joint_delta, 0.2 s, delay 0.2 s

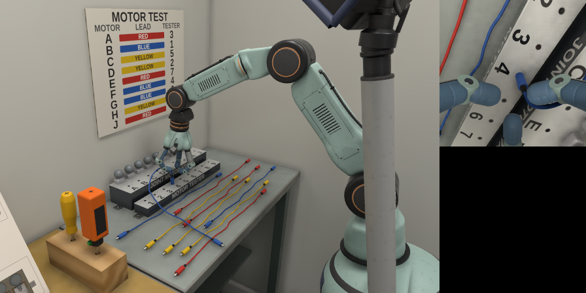R joints -5 22 86 -1 55 7, 547 46 86, 10 1 -99, 99 -2 10, 27, tips 0 -21 132, 20 11 133, -18 10 132. Torso joints 136. Base. Camera -106 853 587, 48 -79 -37, -85 -53 3

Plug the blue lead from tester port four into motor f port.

R464428576502573590498t500500500i498499500m501500500
